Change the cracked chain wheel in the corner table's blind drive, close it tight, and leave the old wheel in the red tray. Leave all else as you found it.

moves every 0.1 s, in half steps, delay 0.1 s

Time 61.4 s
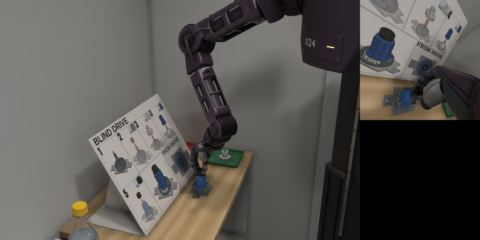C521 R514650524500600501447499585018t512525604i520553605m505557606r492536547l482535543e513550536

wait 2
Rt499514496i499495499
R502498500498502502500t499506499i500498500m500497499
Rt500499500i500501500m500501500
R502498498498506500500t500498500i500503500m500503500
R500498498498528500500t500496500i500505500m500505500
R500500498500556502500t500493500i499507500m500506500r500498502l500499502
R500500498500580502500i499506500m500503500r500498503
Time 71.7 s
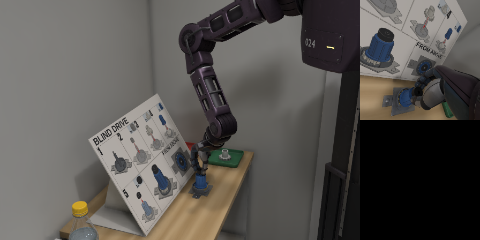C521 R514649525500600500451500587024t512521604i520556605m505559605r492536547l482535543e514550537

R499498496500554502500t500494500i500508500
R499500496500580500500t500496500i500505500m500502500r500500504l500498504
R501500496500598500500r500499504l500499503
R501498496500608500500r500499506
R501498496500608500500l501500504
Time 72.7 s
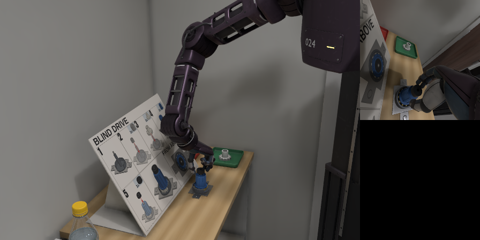C521 R514649524500600501594500534034t512516604i520562605m505562605r492534555l482533550e517551540

R502500500498608500500
R502498500500608500500
R502498498500608500500
R502498498498606500500
R502500498498606502500
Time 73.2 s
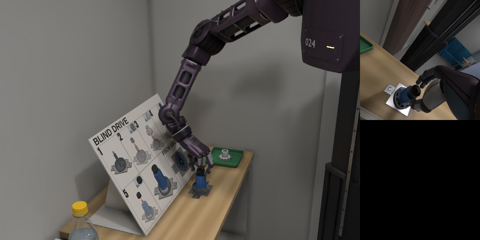C521 R514649524501600501579500438034t512516604i520562605m505562605r492534555l482533550e525550550

R502500500500608502500
R502498498500608500500
R502498498498606500500
R503498496498604502500
R504500499500590502500
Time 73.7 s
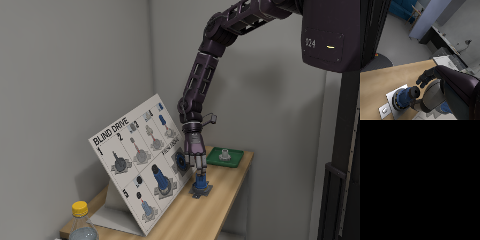C521 R514649524501600500491500400034t512516604i520562605m505562605r492534555l482533550e537545561

R504500499500576500500
R505500497500566500500
R503500494500562500500
R503500494500562500500
R505500497500560500500t500501500
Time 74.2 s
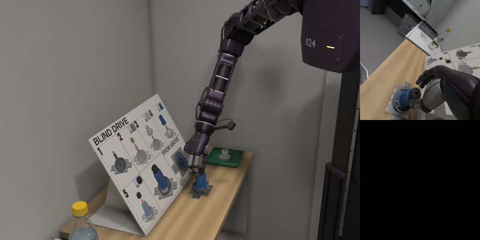C521 R514649524502600499429500430034t512515604i520562605m505562605r492534555l482533550e554549566

R505500497502566502500t501501500
R501500496502584502500
R500498500502600502500
R502498500502606502500
R502500498502610500500
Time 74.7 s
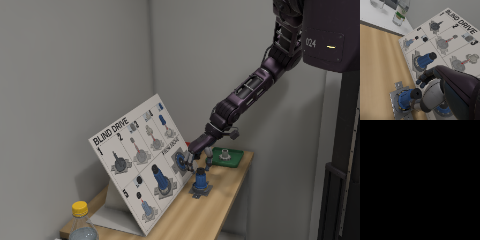C521 R514649525500600498400500497034t513516604i520562605m505562605r492534555l482533550e591572547

R501502496502610498500e552582340
R499502494502610498500e504556383
R495500495504608501500e470542424
R495498495504602501500e457538432
R495496495504588501500
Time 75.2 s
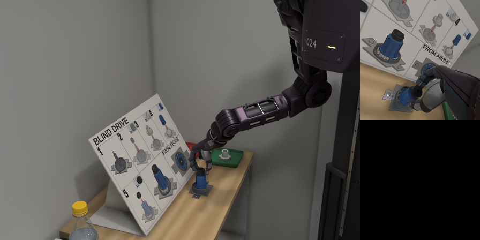C521 R515650525500600498450501587034t513516604i520562605m505562605r492534555l482533550e593587518

R495496491502564500500
R497496491502534500500
hold
hold
hold
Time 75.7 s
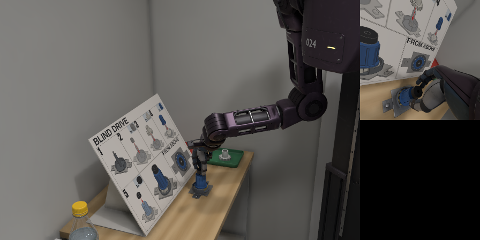C521 R514649525500600499470501595033t513516604i520562605m505562605r492534555l482533550e588590509

hold
R499500496t500502500i500498500m500497500
R499500496502498500500t500505500i500496500m500495500
Rm500495500
R498500498500498500500t500504500i500496500m500495500
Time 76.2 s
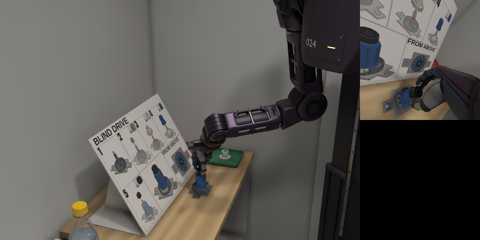C521 R514649525500600500469500595025t513520604i520559605m505558606r492534555l482533550e588591509

R498500498500496500500t500504500i500496500m500499499
R500500498502492500500t500504500i500496500
R501500496502472500500t499504500i500496500
R498500498500446500500t499499500i500496500
R498498500500418500500t500505498i499498499m500497499e528460610
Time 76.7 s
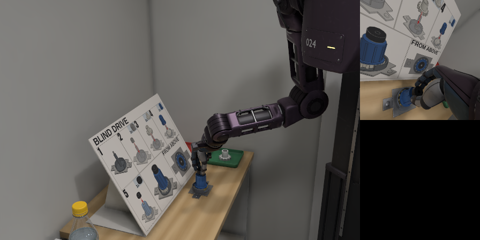C521 R514649524500600501449499586021t513523605i520555605m505558605r492534555l482533550e592589515

R500498500500400500500t501512496i499496498m500493498r500500498l500500498
R502500500500394500500t501518494i499494497m500492497
R500498500500392500500i499494498m500493498r500500497l501500498
R500498500498392500500t498516495l501501498e438408639
R498498500498392500500t497516495i499495499r500500498
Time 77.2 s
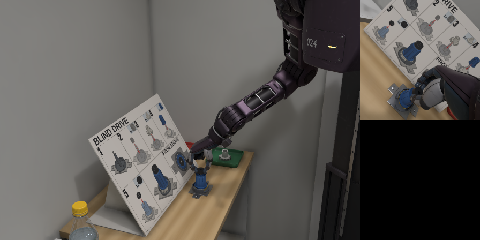C521 R515649524499600501400499508017t516524604i520552604m505556604r492534552l482533547e588570550

R496498499498390500500r500500498l500500498
R494498497500392500500r500500498l500500498
R494498497500398500500
R492498499498402500500i500497499r500500498l500500498
R490496500500404500500t496517495i500499500r500500498
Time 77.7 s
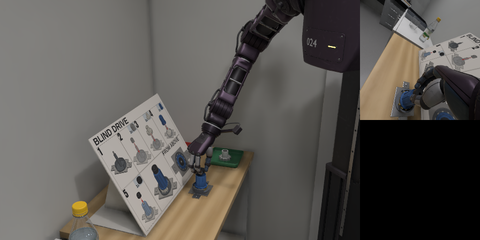C521 R516650524500600499437499422014t516524604i519549603m505554604r492534550l482534545e555550565

R489496502500404500500r500501498l500501498e404474480
R489496502500400500500t492516494e429494474
R488496500502394500500
R486498498502392500500t490515494r499501499
R487498494500392500500
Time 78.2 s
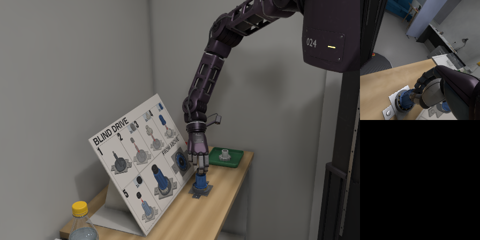C521 R516649525500600499526499403014t518526604i520551604m505555604r492535548l482535543e536548559

R487496492500392500500t489514495
R488496490502392500500m500494497r500501499
R488498488502390502500
R491498484500390502500
R491496482500392500500
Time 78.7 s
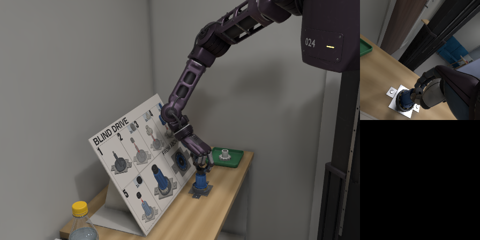C521 R515649527501600500595499470015t516526604i520551604m505556604r491536547l482535543e526553548

R493498483500392500500
R495498481500392502500e460494461
R499496482500390502500t491513495m500491497e452482459
R501498482498390500500e456482460
R503498484500390498500e471490469
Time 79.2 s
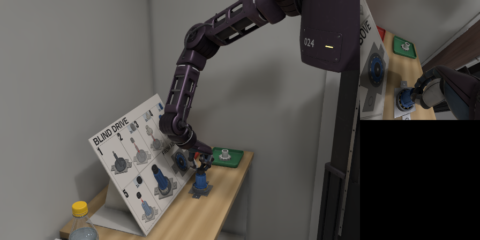C521 R514649526500600501577499564015t515527604i520552604m506557605r492536547l482535543e516551539

R504496487500390500500e481496479
R506498489498390500500
R508498491498390500500
R509498493500390500500
R509498493500400500500
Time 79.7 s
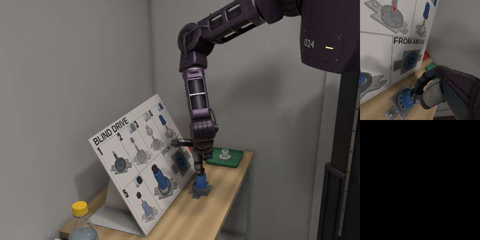C521 R513649524500600501478499597015t513527604i520551604m506558605r492536547l482535543e513550536

R509498497500418500500
R508498499500444500500
R508498501500474500500
hold
hold
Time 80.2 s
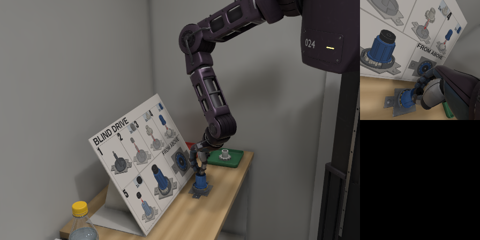C521 R513649524500600501447499585015t512526604i520550604m506557605r492536547l482535543e514550536

R504498501
hold
R504498501
Rt496512496i500499500m499489496
Rt496511497m499491497
R506498501t498504499i500500499m500496499
R508498503t500499500i500501500m500501500
R508498503498502500500t500498500i500503500m500503500
R506498501498506500500t499496500i500505501m500505500
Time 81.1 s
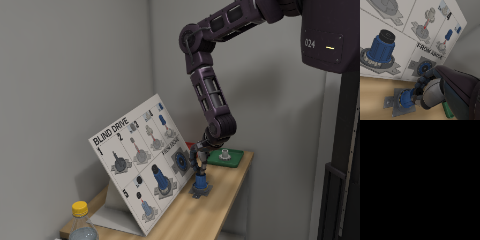C521 R514649524500600501448499585019t514524604i520552604m505558605r492536547l482535543e514550537

R504498499498524500500t498494500i500510501m500506500r500499503l500500502
R502498498498550502500t498493500i500510501m500502500l500499503
R500498498500576500500r500498506l500498505
R498500498500596500500t500498500i500502500r500500504
R499500496500604500500t501500500r500500502l500500503
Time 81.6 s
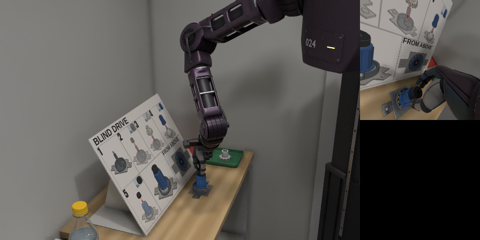C521 R514649525499600500509500600034t512516604i520563605m505562605r492534552l482533548e514550537

R501498496500606500500r500500502l500500501
R500498498500608500500l501500501e503498507
R502500498498608500500l501500501
R500498498498606500500r500500502
R500498498500608500500l500500501
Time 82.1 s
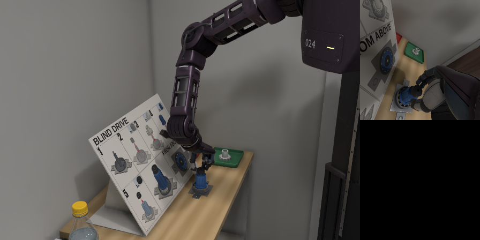C521 R514649524499600500589500546033t513517604i520562605m505562605r492534555l482533549e516551539

R502500498500608500500
R502500498498608500500
R502498500498608500500
R502498500498606500500
R502498498500606500500
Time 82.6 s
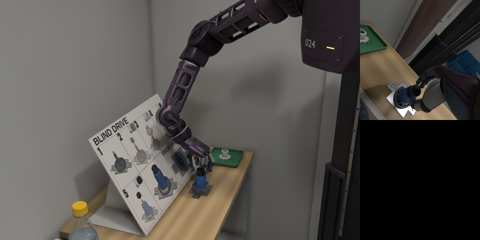C521 R514649524500600501586500450033t513517604i520562605m505562605r492534555l482533550e523550548

R502500498500606500500
R502500498498608502500
R502498498498608502500
R504498499498606500500
R503498496498606500500
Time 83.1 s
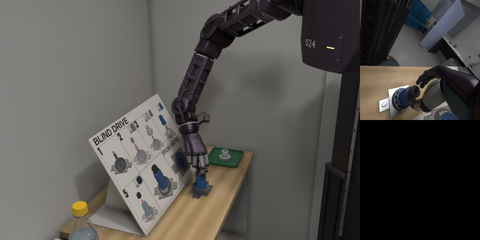C521 R514649524501600500514500401033t513517604i520562605m505562605r492534555l482533550e534546559

R502500498500592500500
R504500499502576500500
R505500497500566502500
R503500494500562502500
R503500494500562500500
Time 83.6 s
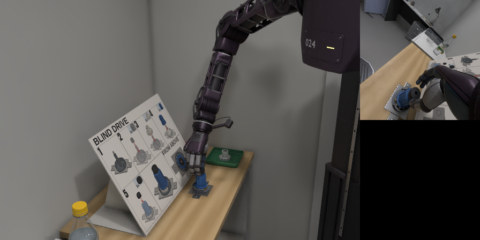C521 R514649524501600500444500417033t513516604i520562605m505562605r492534555l482533550e549547565

R505500497500560500500
R505500497500564502500
R501500496502580502500
R500498498502596500500
R502498500502606500500
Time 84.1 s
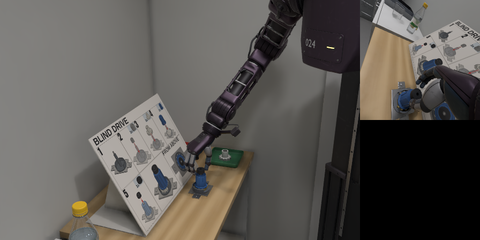C521 R514649525501600499402501482033t513516604i520562605m505562605r492534555l482533550e582565557

R502500498502610500500
R501500496502610500500e569594323
R499500494504608501500e518566361
R497500493504608501500e477546409
R495498495504606501500e460540416
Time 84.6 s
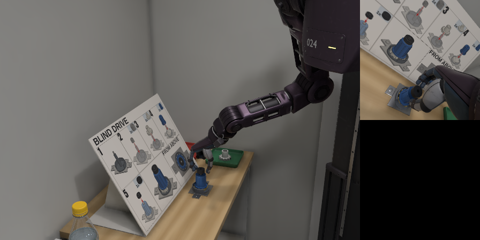C521 R515649525501600498426502567033t513516604i520562605m505562605r492534555l482533550e596585522

R495498495502592500500
R495498493502572500500
R497496491504540501500
hold
R498498498502502500500
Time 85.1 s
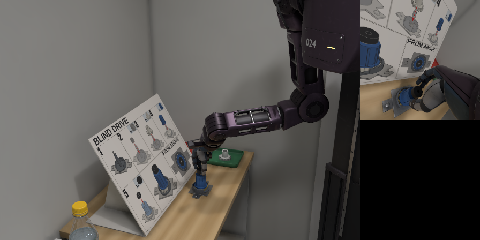C521 R514649524500600499470500595033t513516604i520562605m505562605r492534555l482533550e589591506

hold
hold
hold
hold
hold
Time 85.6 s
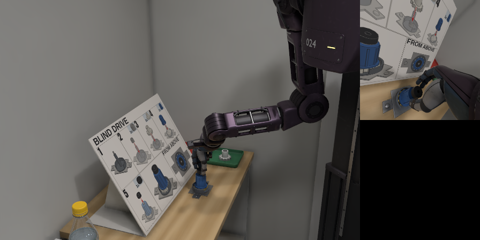C521 R514649524500600500470500595033t513516604i520562605m505562605r492534555l482533550e589591506

R500500498500498500500t500505500i500495500m500495500
hold
R500500500500498500500i500495500
R498500500500496500500t500504500i500495500m500495500
Rt500504500i500495500m500501500
R500500498500494500500t500504500i500495500
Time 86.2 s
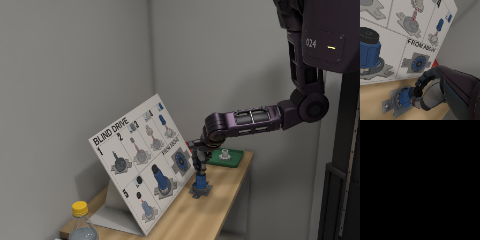C521 R514649525500600500468500595022t513522604i520556605m505557605r492534555l482533550e589591507

R501500496500472500500t500502499i500499499m500498499
R500500498502444500500t500508498i499496499m500494499r500500499l500500499
R498498500502418500500t501513496i499494498m500491498r500500497l500500498e525460626
R500498500500402500500t501515496i499493498l501500498e511440660
R500500500498394500500t501517495i499494498m499492497l501500498
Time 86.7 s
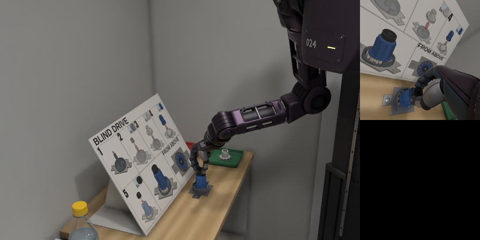C521 R514649525500600501428499570019t514523604i520553605m506556605r492534554l482533548e594583530

R500500498498396500500t500518494i499494498r500500498l501501498e472420639
R500498498500410500500r500500498
R500498500500430500500m500493497r500500498l500500498
R498494500498460500500t499516495r500500498l500500498
R498492500498484500500
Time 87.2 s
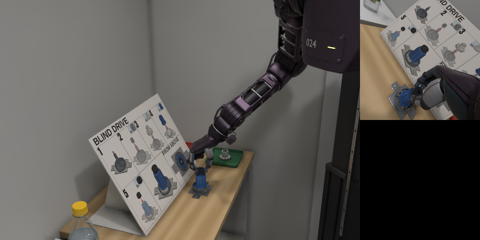C521 R515649524500600500400500498018t514524604i520553605m505556605r492534551l482534546e585567555

R496494499500496500500r500500498l500500498
Rt499513496i499495499r500501498
Rt499514495l500501499
Rt499516495i499494498m500492497l500501499
R498498500r500501499
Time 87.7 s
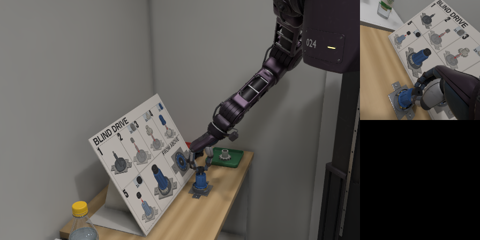C521 R515648525500600500400500495018t513524604i520552605m505556605r492535548l482534543e584566556

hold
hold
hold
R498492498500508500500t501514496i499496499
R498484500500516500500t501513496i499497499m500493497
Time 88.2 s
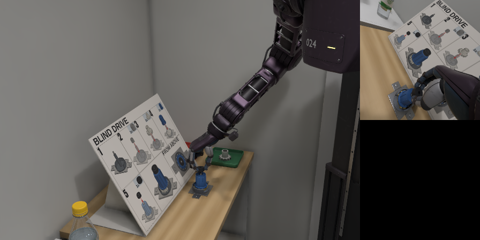C521 R514648525500600500400500496018t512524604i520552605m505556605r492536547l482535543e585566556

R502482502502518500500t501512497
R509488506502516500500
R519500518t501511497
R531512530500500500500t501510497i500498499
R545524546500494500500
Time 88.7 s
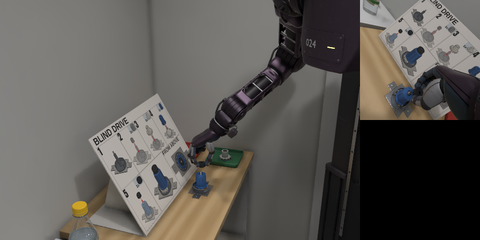C521 R518646529500600500400500507017t512524604i520552604m505556605r492536547l482535543e591565554

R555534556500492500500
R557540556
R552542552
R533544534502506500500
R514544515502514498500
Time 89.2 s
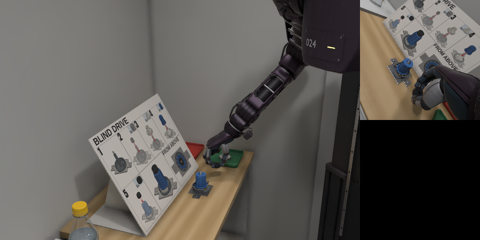C521 R531655542500600500400500504018t513524604i520552604m505556605r492536547l482535543e599564552

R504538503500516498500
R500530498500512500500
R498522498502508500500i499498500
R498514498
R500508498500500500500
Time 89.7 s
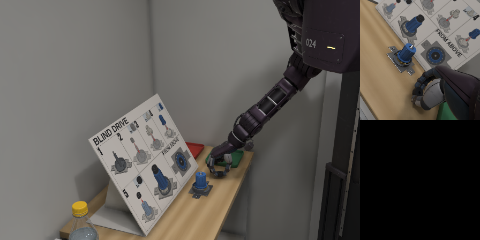C521 R532664543500600501401500515018t513524604i520552605m505556605r492536547l482535543e599571545

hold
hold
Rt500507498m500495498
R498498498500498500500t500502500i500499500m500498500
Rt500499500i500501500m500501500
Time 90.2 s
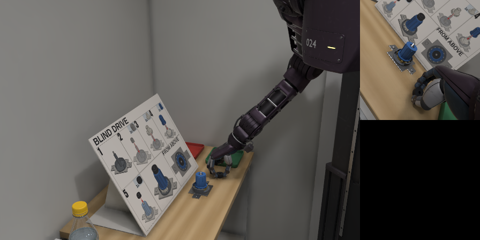C521 R532664543500600500401500514018t513524604i520553605m505557605r492536547l482535543e599571546

R498494498500498500500t500497500i500504500m500503500
R498474498t500495500i500506500m500505500
R499454496t500486500i500516500m500514500r500500501l500500502
R491446490500498498500t500489500i500513500m500510500r500498505l500499503e499462538
R481450479500494498500t500492500i500509500r500500504l500498505e488468536
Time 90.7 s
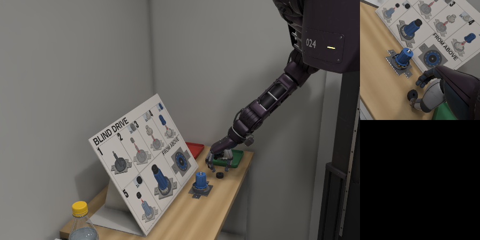C521 R531655542500600500401500512045t512511604i520568605m505569605r492534550l482534545e600565551

R462458459500490500500r500499503l500499503e471482529
R445462442500486500500r500500502l500500503
R438464435500484500500
R442468435500484500500r500500502
R456482450500488500500l500500501
